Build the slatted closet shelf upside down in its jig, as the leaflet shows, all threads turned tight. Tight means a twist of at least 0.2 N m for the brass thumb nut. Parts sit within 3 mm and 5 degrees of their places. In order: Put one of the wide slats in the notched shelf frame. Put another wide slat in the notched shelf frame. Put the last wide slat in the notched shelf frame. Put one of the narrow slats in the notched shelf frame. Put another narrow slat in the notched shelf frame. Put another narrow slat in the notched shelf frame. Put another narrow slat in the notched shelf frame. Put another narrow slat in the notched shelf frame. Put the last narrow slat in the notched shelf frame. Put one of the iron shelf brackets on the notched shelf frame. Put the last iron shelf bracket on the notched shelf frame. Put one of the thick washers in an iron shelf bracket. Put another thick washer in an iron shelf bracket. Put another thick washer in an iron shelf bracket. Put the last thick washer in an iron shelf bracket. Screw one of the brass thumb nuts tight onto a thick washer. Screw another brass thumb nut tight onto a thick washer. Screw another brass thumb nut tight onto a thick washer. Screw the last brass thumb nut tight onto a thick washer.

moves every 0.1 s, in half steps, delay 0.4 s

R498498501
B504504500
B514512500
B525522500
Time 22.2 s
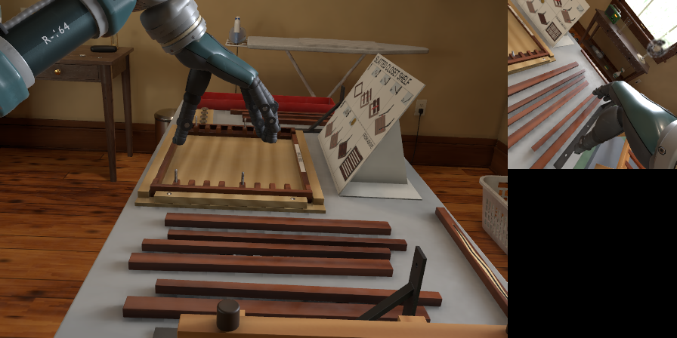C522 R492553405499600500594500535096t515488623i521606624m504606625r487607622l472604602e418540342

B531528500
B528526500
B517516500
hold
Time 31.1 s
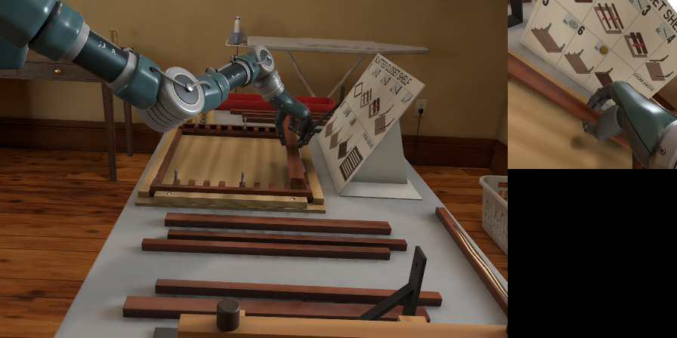C522 R529601542500600504600500500025t515527624i523567625m506567625r490543556l478542551e464558466

R500516500500496500500e505496497
R501520498e508494494
R501512496e510494494
R497510495e508496494
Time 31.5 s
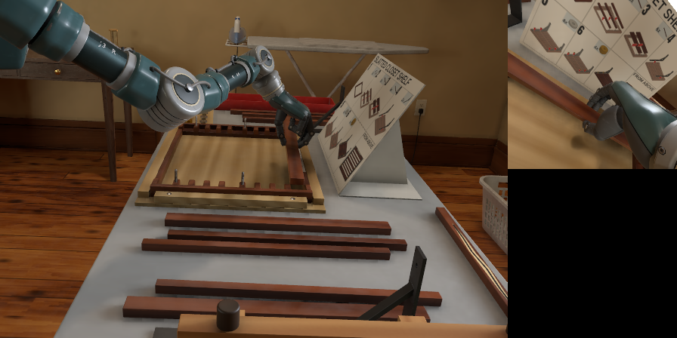C522 R529601542500600504600500500025t515527624i523567625m506567625r490543556l478542551e464558466

R495508495498500499500t500513496i500494498m500493497e508494494
R497510497t500504499i500498499m500498499e506490500
R498512499496500499500t500499500i500501500m500501500e505488505
R498510499t500499500
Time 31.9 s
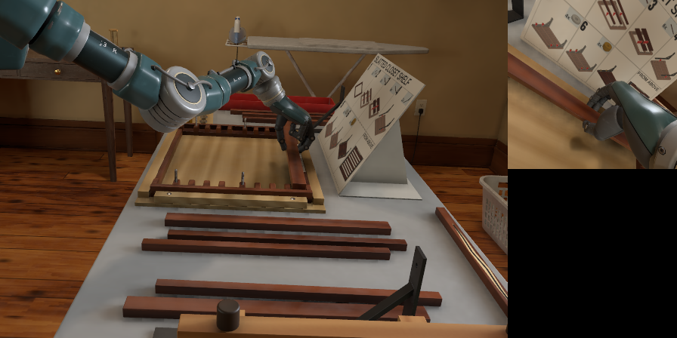C522 R529605542499600504600500502025t515527624i523567625m506567625r490543556l478542551e465558464

Rt500499500i500502500m500502500
Rt500499500i500503500m500503500
Rt500498500i500503500m500503500
Ri500501500
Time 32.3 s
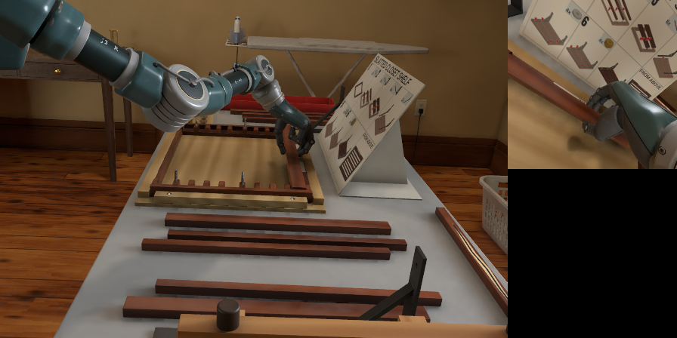C522 R529607541500600502600500502028t515525624i523568625m506568625r490543556l478542551e466556464

Rm500501500r500499502l500499501
Rt500499500r500498506l500498505
R498488499t500498500i500502500m500502500r500499505l500499504
R497472497500498500500t500498500r500499503e517484492
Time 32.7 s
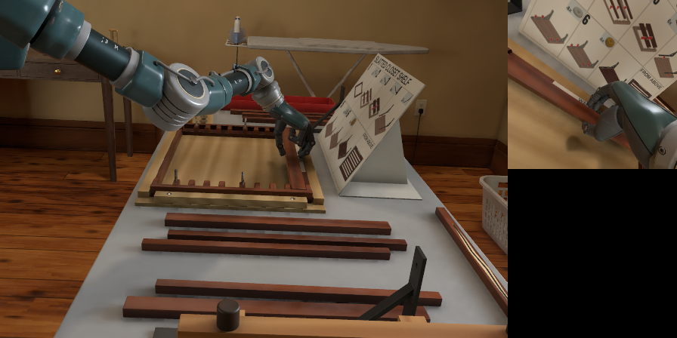C522 R529607541500600502600500502033t515523624i523571625m506571625r490543556l478542551e466556464

R496460476500486500500t500498500r500500502l501499504e529488454
R491458442500468500500r500500502l501499504e535502402
R483468400500448500500r500500502l501499504e525522353
R478476376500434500500m501500500r500500502e512524327
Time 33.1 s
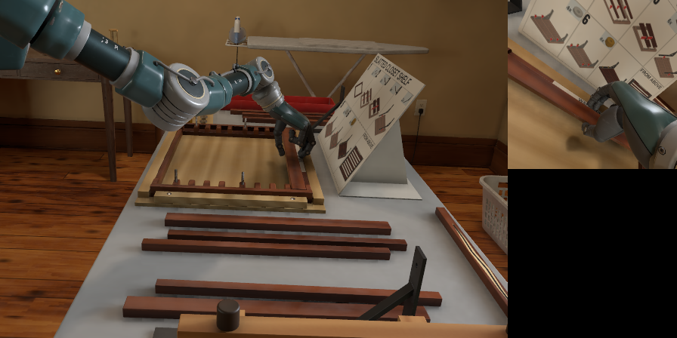C522 R529606541500600502600500502036t515522624i523572625m506573625r490541561l478540555e467555463

R477486363500426500500r500500502l500500501
R475494363500424500500r500500502
R477500363500424500500
R477502363498424499500
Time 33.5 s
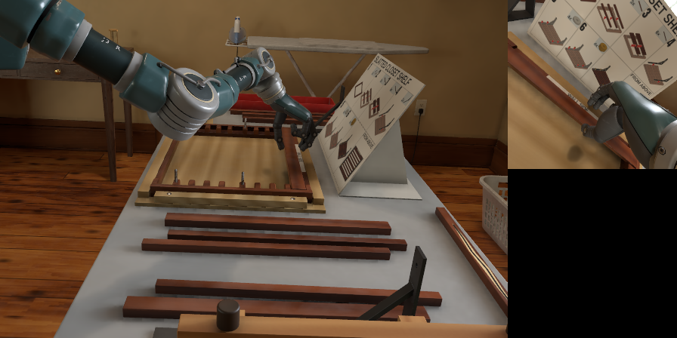C522 R527599528500600501596500527038t515520624i523573625m506573625r490541563l479539559e472558437

R477506363500424500500
R477510363500424500500
R478516366499426502500
R479522370499428502500
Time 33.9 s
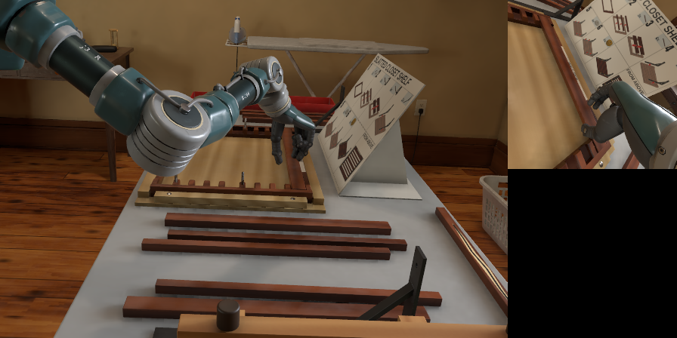C522 R523599500500600501570499571038t515520624i523573625m507573625r490541566l479539560e469554404

R481528393500440500500
R487532426502458501500
R492526461500476500500
R496514484
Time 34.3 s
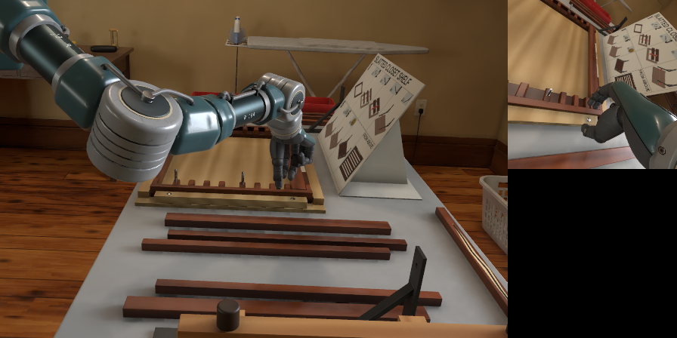C522 R519601473500600500526500597038t515520624i523573625m507573625r490541566l479539560e463546384

hold
hold
hold
R498514499499500502500
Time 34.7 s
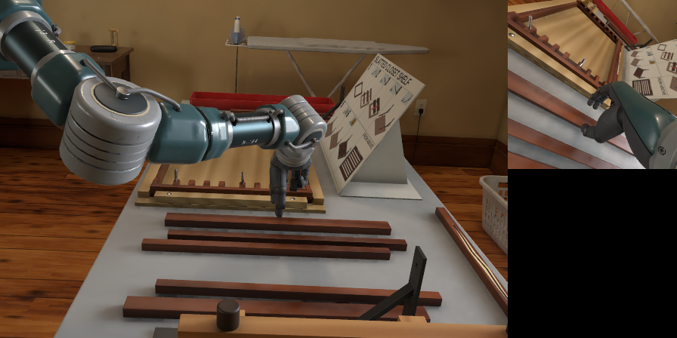C522 R517607460500600501500499600038t515520624i523573625m507573625r490541566l479539560e460545381

R498530499t500502500i500498500m500497500
R498536499t500505500i500496500m500495500
R498528499498500499500m500495500
R498516499t500504500i500496500m500495500
Rt500504500i500496500m500499500
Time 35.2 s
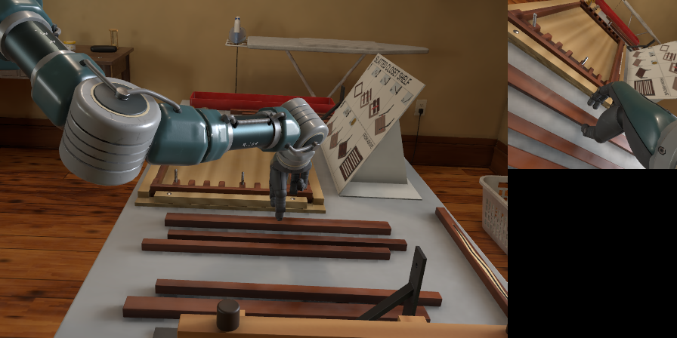C522 R517609459499600500500500600038t515520624i523573625m507573625r490541566l479539560e460547382

Rt500506499i500498500m499496499
Rt502522493i499491497m499489495r500500498l500501498
Rt504535485i498484494m499482492r500500497l501500497
Rt504531487i498485495m499484493l501500497
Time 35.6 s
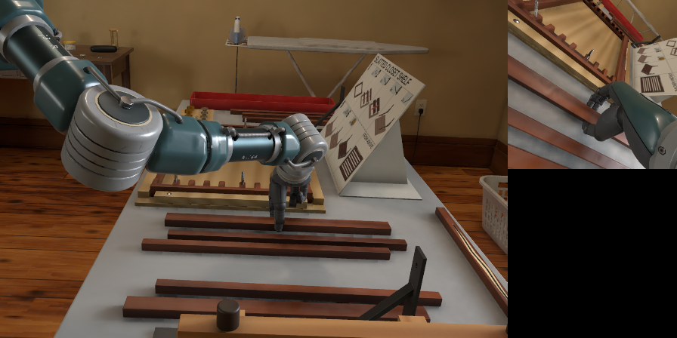C522 R517614459499600500500500600029t515525624i523569625m507568626r490541566l479539560e460548383

Rt503530489m499484494r500500497l501501497
Rt503528490r500500497l501500497
R498494501t502525491i499487497m500486495l500500498
R498478501t502522493i499490498m500488496r500500497l500500498
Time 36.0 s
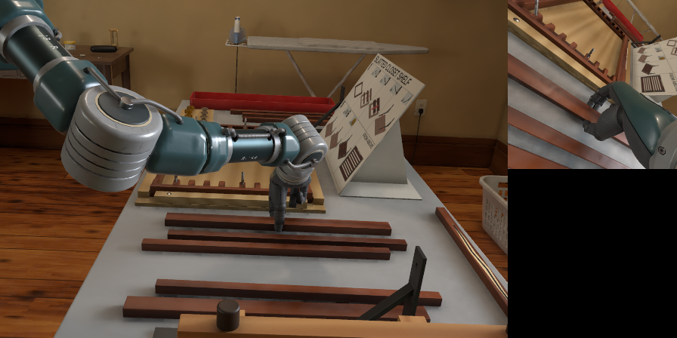C522 R517614459499600500500500600024t515528624i523567625m506567625r490541563l479539557e460548383

R493456504500502500500t501519495i500491498m500490497l500500498
R471432515500512500500t501516496i500493498m500491497r499501497l500501498
R445418529500524500500t501513496i500494498m500492497
R419418548501538498500t501511497i499495499m500493498l500501499
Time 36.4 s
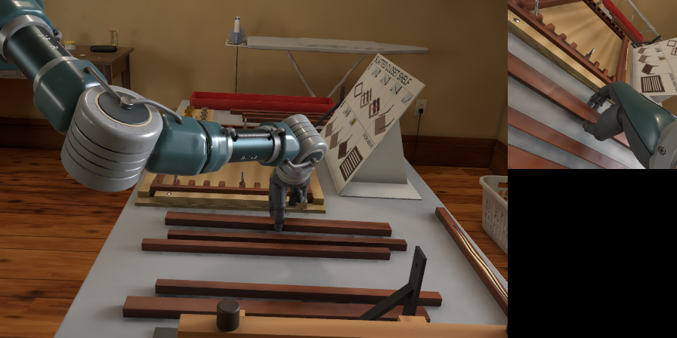C522 R517613459499600500500500600025t515528624i523567625m506567625r491540560l479540554e460548383

R402430565500550500500t501510498r500501499l500501499
R396444580502556501500t501515496i499493498m499492497e488508492
R402452587501560502500t501517495m499491496r500502499l500501499e500540523
R414456595502562501500t501518495i499492498m500490496
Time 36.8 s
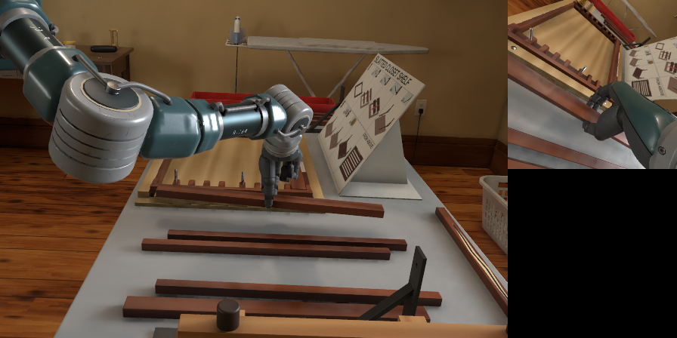C522 R508598464499600499514501599026t515527624i524567625m507567626r490541557l479541552e457541376

R427458601502564501500t501519495i499492498
R440460606502564501500t501520494i499491498
R451464611502564501500e545570657
R466468617502564501500e543554679
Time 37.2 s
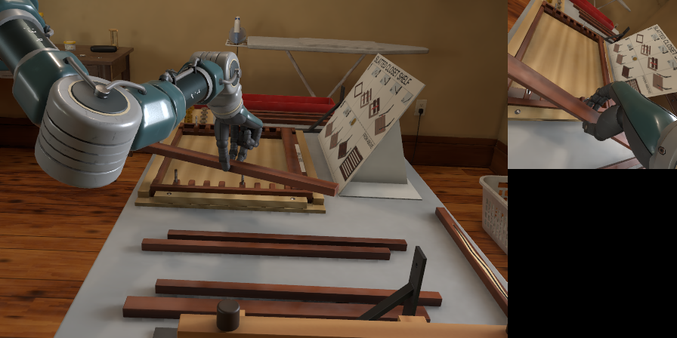C522 R488588480499600500552501586025t515526624i523567625m506566625r490543556l478542551e457547379

R483474624500564500500t502518495i499492498m499490497e533536691
R502484629500562500500e519522691
R520494632500560500500e515494676
R539518624502552501500t501517496i499493498m499491497e515468643
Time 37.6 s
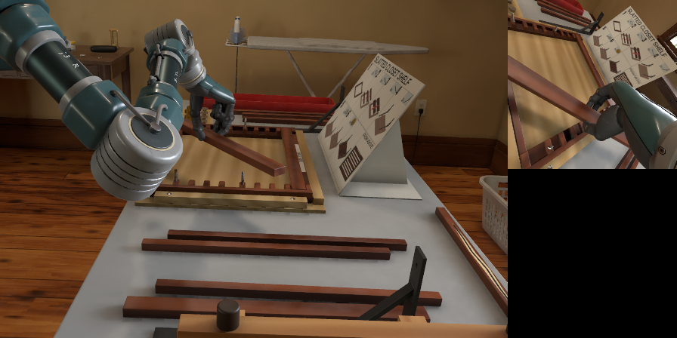C522 R478581502499600502583500555025t515527624i524566625m507566625r490543556l478542551e465562409

R552540614502544501500t501516496e504468615
R554574585502532501500t501515496m500492497e487490579
R542594561500522500500t501514496i499494498e476512551
R525592530e477520523
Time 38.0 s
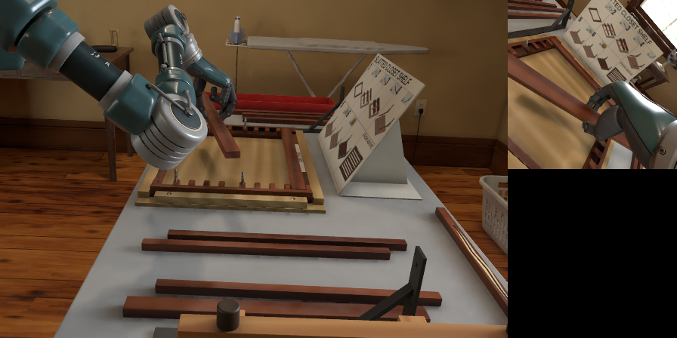C522 R482580528499600503598500518025t515526624i523566625m506566626r490543556l478542551e469562444

R511570511t500513497i500495499m499493498e482518505
R504538501502500499500t500515496i500494499m499492497e491512494
R499516498t501517496i499493499
Rt501516496i499493498
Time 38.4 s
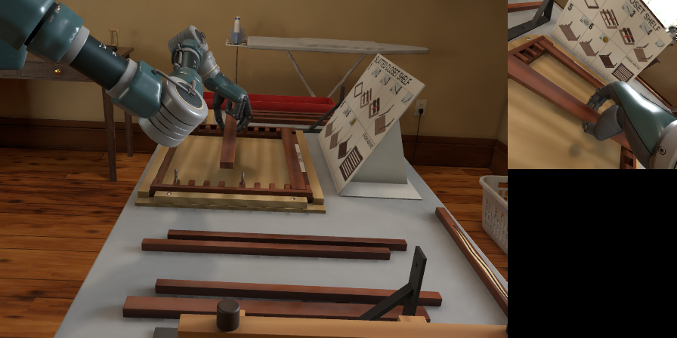C522 R490596542499600503600501500025t515526624i523567625m507566626r490543556l478542551e465562457

Rt501515496
Rt500514496i499494498m500492497
Rt500513497m500493497
hold
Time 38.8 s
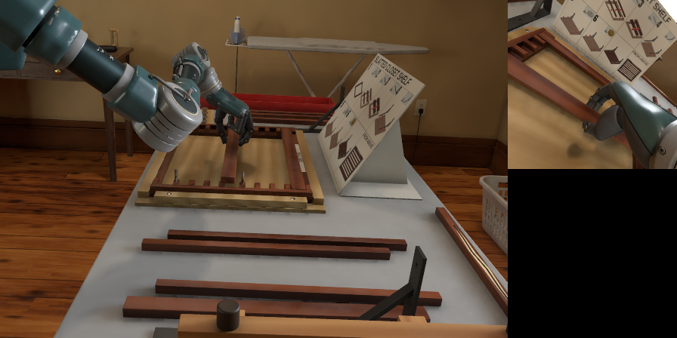C522 R491601542500600504600500500025t515527624i523567625m506567626r490543556l478542551e464563456

Rt501514497
Rt501515496m499492497
Rt501516496
hold
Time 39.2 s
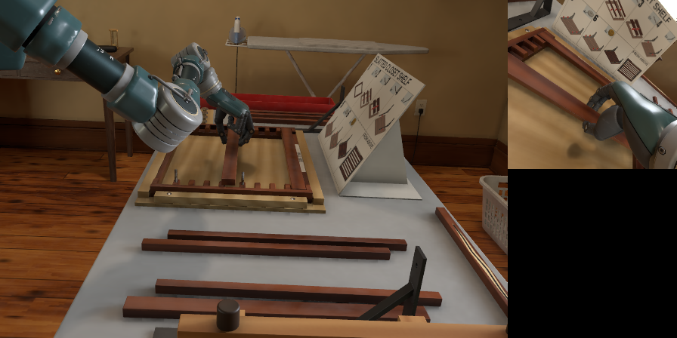C522 R491601542500600504600500500026t515526624i523567625m507566626r490543556l478542551e464563456

hold
hold
hold
R505504503498500501500
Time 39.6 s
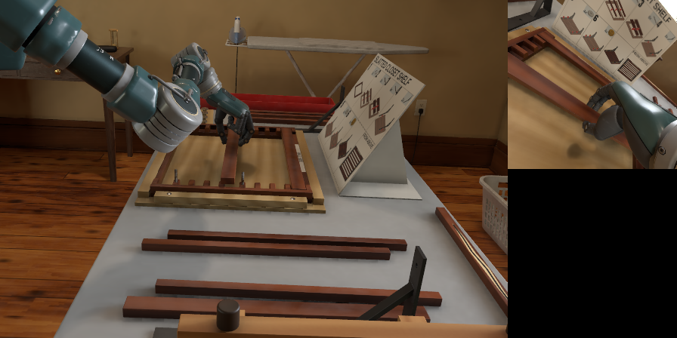C522 R491601542500600504600500500025t515526624i523567625m506566625r490543556l478542551e464563456

R511512505496498501500
R509516506
R503516503
R499512498
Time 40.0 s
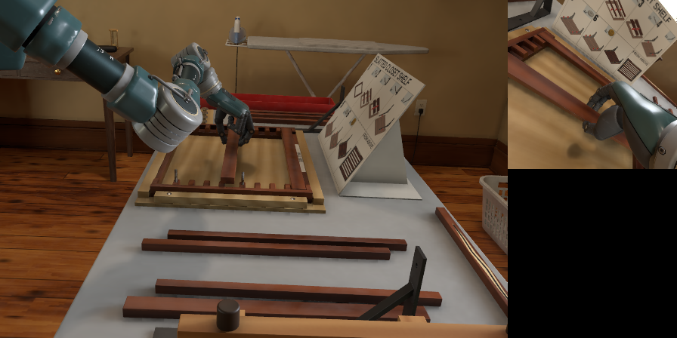C522 R491602542499600503600501500025t515526624i523567625m506566625r490543556l478542551e464563456

R498508491
R498508493
R497512495498500499500t500511497i500495499m500494498
R498516499496500501500t500504499i500498499m500498499
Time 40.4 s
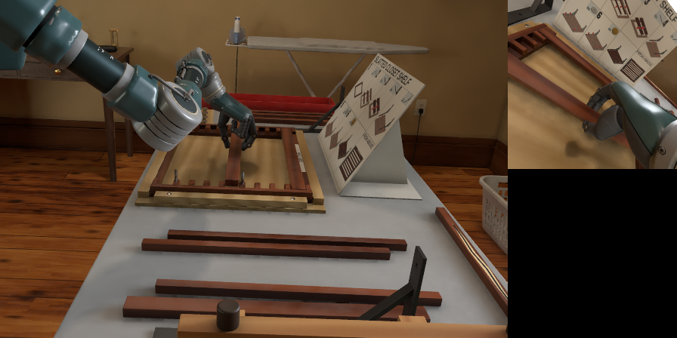C522 R493605542499600502600501501025t515526624i523567625m506566625r490543556l478542551e464564457

R498514501t500499500i500501500m500501500
R498508501498500499500t500499500i500502500m500501500
Rt500499500i500502500m500502500
Rt500498500i500503500m500502500
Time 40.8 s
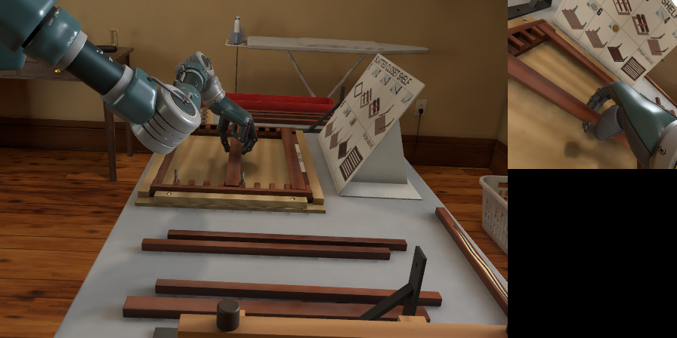C522 R493607541499600501600501501026t515526624i523567625m506567626r490543556l478542551e463564456

Rt500497500m500503500
Ri500501500m500503500r500499501l500500501
Rr500498504l500498504
Ri500501500r500499503l500499503
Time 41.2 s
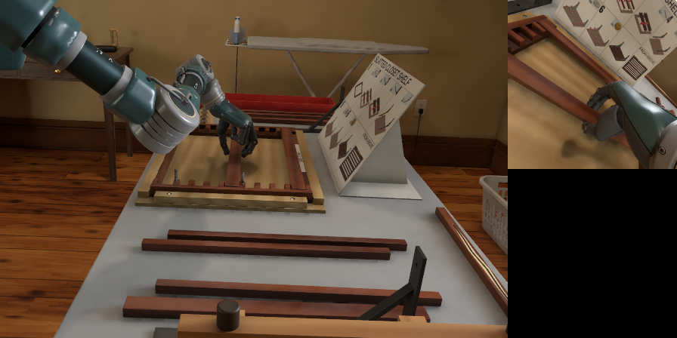C522 R493608541499600500600501501030t515524625i523569625m506569626r490543556l478542551e463565457

R498490499t500499500i500502501m500502500r500499506l501498505
R499472498l500500503
R510458478500504500500i500501500r500500504l500500503
R527458447500508500500r500500502e525486459
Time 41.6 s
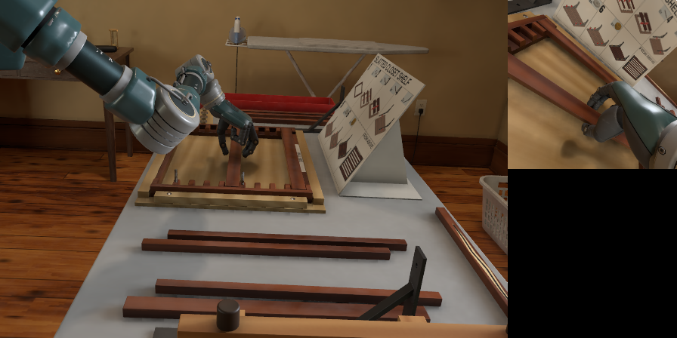C522 R493609541499600500600501501035t515522624i523571625m506572626r490541559l478540554e463565457

R543468410500516500500r500500502l501500502e529490431
R551480387500520500500
R550492375500524500500r500499501
R549500370498528499500r500499501l500499501
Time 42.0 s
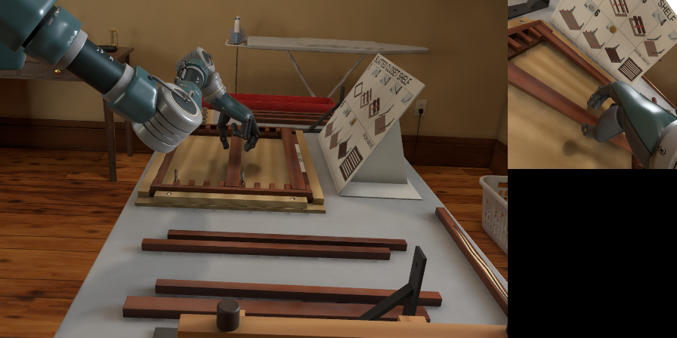C522 R495602537499600500600501499037t515521624i523573625m506574626r490541564l478540557e465563453

R544504369498530499500e502500407
R539504370498532499500e498496408
R535504369500534500500e491494409
R532504368500536500500e487494411
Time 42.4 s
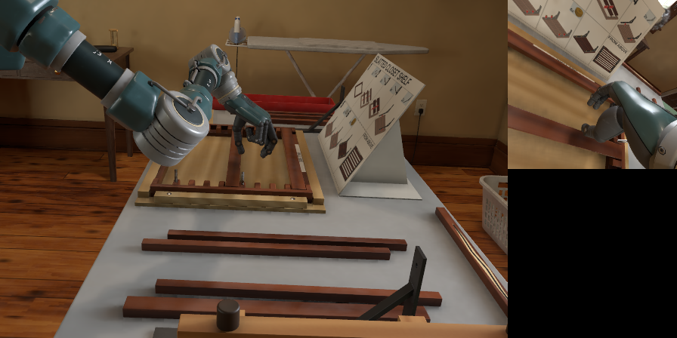C522 R506600513499600500598501483038t515521624i523573625m506574626r490540566l479540559e468564435

R528504365498538499500e484492415
R524504366498538499500e481490418
R518502364500540500500e476488419
R514502363500542500500e473486422
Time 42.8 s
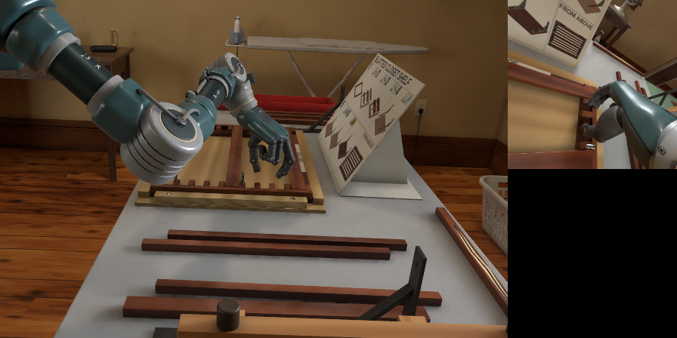C522 R514601486499600501592501460038t515521624i523573625m506574626r490540566l478539560e467563416

R510502362498544499500e472484426
R506500363498546499500e471482432
R500500363498548499500e468480433
R496498362498550499500e468478435
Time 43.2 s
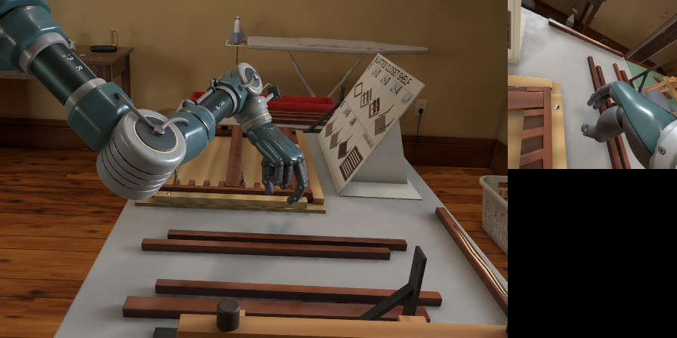C522 R519602458499600501577501437038t515521624i523573625m506574626r490540566l478539560e462560399

R489500363500552500500e467476439
R485498363500554500500e466474443
R478500366498554499500e465474447
R471506370498556499500e465474451
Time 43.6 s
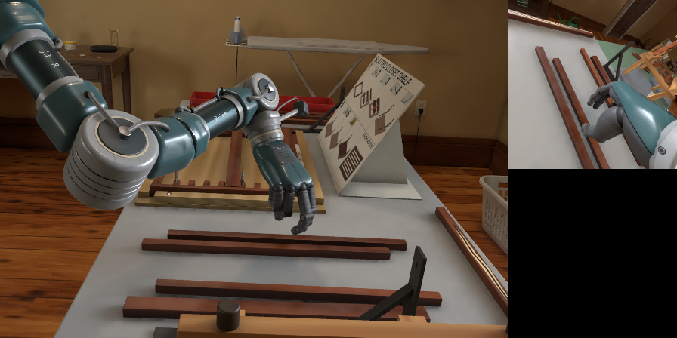C522 R520602430500600500553500415038t515521624i523573625m506574626r490540566l478539560e456556386

R471514393500548500500
R476522427500534500500
R485524463498518501500
hold
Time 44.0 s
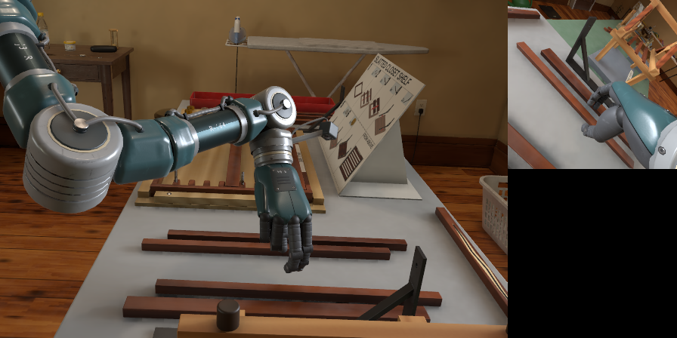C522 R516603403500600500517500401038t515521624i523573625m506574626r490540566l478539560e449551374

hold
hold
hold
hold
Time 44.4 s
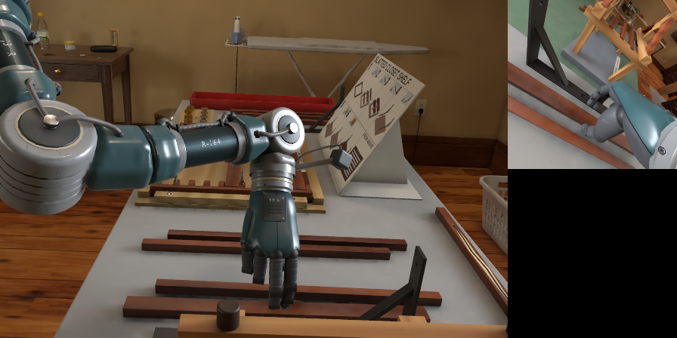C522 R513607393499600500501500400038t515521624i523573625m506574626r490540566l478539560e445550371

hold
R498514501501500498500
R498530499t500503500i500497500m500496500
R496536499t500505500i500495500m500494500
R498528499t500505500m500494500
R498516501t500505500i500495500m500495500
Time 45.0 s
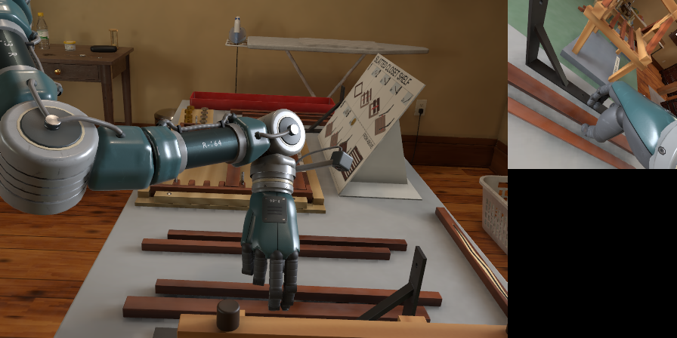C522 R513607393499600500501500400038t515521624i523573625m506574626r490540566l478539560e446550371

Rt501510498i500496499m500495498r500500499l501500499
Rt502522493i499490497m500489495r500500497l501500497
Rt503529489i498487496m499486494
Rt503525491i498488496m499488495r500500497l501500497
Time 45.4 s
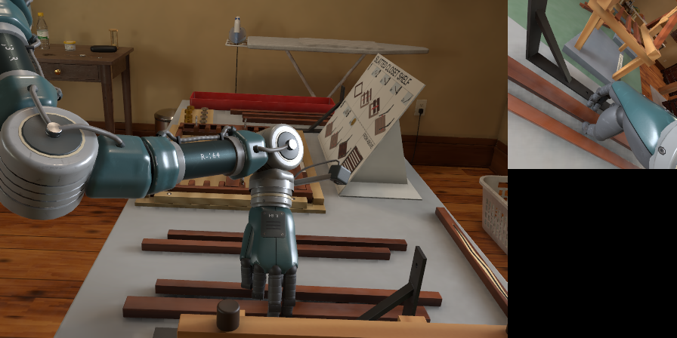C522 R514613393500600500501500400029t515525625i523568625m506568626r490540566l478539560e445553373

Rt502524492i499487497m499487496r500500497
Rt502523493i499488497m500488496r500500497l501501498
R498486501t502521493i499489497m500489496r500500497l500500498
R498466501t502518495i499491498m500491497r500500497l500500498
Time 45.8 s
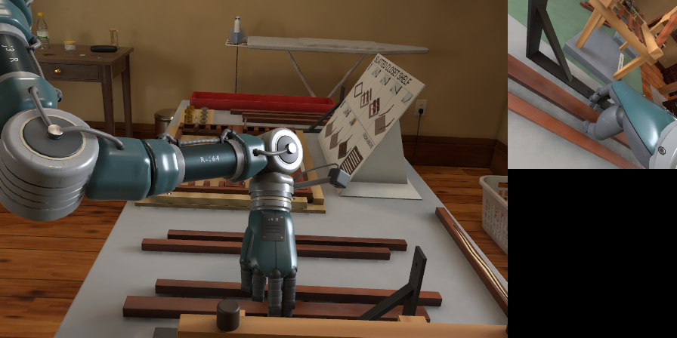C522 R513614393500600500501500400025t515528624i523567625m506567625r490540563l479539557e445553373

R504438516502492499500t501515496i499493498m500492497l500500498
R514412541500476500500t501513497m500493498r500501498l500501498
R522406572500460500500t501512497i499494499m500494498
R529420599500446500500t501511497i500495499l500501499
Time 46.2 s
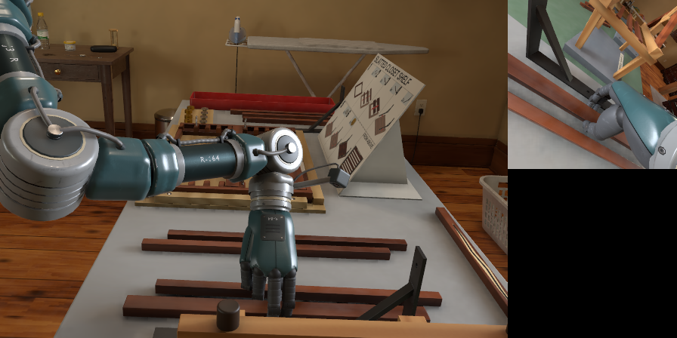C522 R513613393500600500501500400025t515527624i524567625m506567625r490540560l479540554e445553373

R529440614500436500500r499501499l500501499e540494527
R527452621500434500500e541498534
R521460624500434500500t500513497i499494498r500501499l500501499e538502537
R515466630502434501500t501514496i499493498m499493497r500502499e536508543
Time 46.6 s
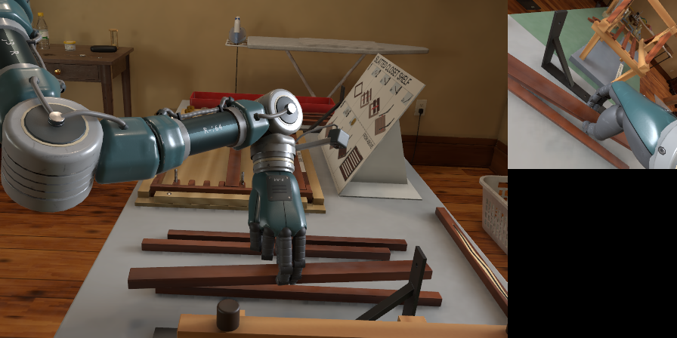C522 R517597402500600500520500402026t515526624i523567625m506567626r491540557l479540552e450549374

R509468635502434501500t501515496e537508547
R504468640502436499500t501516496i499493498m500492497e538508552
R497470642502438499500t501518495i499492498e537508556
R488472644502440499500m500491497e535508561
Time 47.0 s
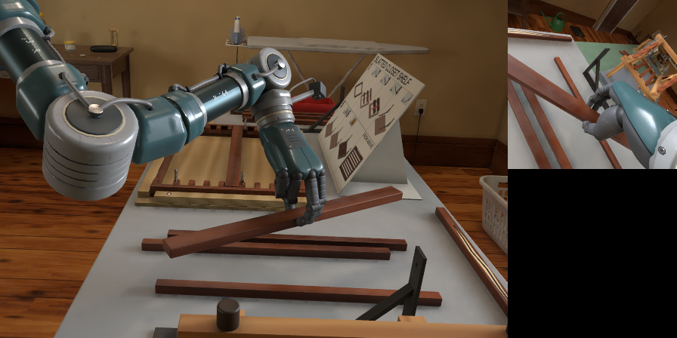C522 R522588427499600500561501421026t515526624i524567625m507567626r490541556l478542551e458550382

R480472644502442499500e534508565
R470472643502446499500e533508571
R460474640502452499500t502517495m499492497e532506575
R450474638502456499500
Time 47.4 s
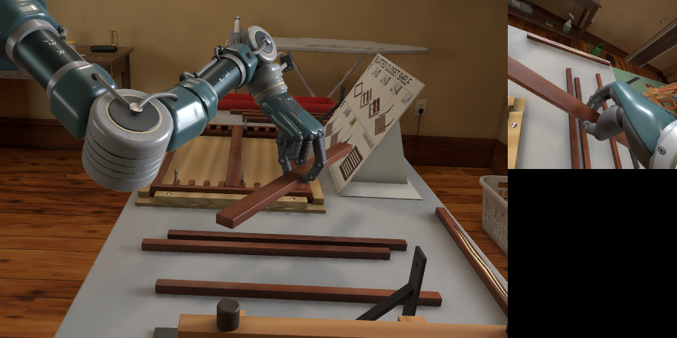C522 R523582454499600501589501455025t515527624i524567625m507567625r490543556l478542551e466551394

R441476633500462500500
R432476629500468500500
R423480624502474499500e514504595
R412484619502480499500e507504595
